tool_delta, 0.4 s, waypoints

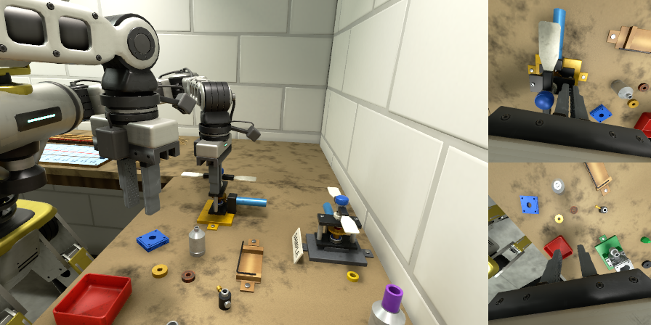R -141 188 356, 0 100 0, 89 0 -46, 29. L -59 271 593, 0 100 3, -21 3 -98, 5. Base. Camera 1210, 1 33 94, 100 -3 0

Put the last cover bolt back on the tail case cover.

R500500500 L501499500503499583515
